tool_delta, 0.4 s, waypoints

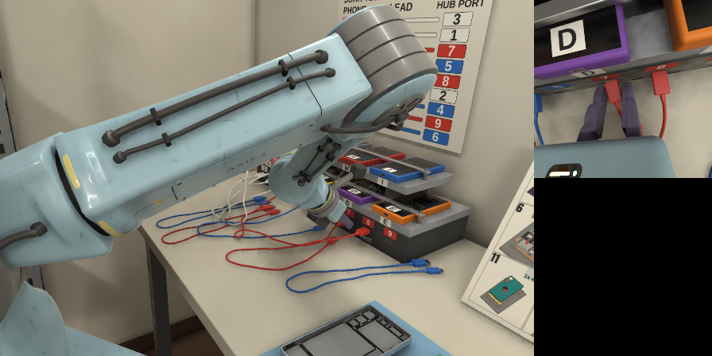R 177 359 729, 62 67 41, 54 1 -84, 20. Base. Camera 1213, 1 34 94, 100 -3 0

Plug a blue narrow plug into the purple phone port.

R500497500500500500488 B500500500
